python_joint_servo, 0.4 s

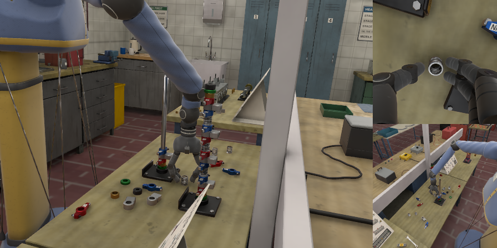R joints 74 45 -121 88 -48 -10 -43, 685 -387 31, -1 0 -100, -100 9 1, 37, tips 0 -30 177, 15 29 178, -15 28 178. Torso joints 906. Base. Camera 650 -1614 602, 2 96 -28, 100 -1 6
arm.servo_j([1.299, 0.791, -2.110, 1.534, -0.838, -0.169, -0.749])
arm.gripper.move(0.037)
arm.move_thumb(0.000, -0.030, 0.177)
arm.move_index(0.015, 0.029, 0.178)
arm.move_middle(-0.015, 0.028, 0.178)
torso.move(0.906)
base.move(0.000, 0.000, 0.000)

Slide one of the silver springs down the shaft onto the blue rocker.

arm.gripper.move(0.010)
arm.move_thumb(0.000, -0.018, 0.176)
arm.move_index(0.015, 0.017, 0.178)
arm.move_middle(-0.015, 0.017, 0.178)
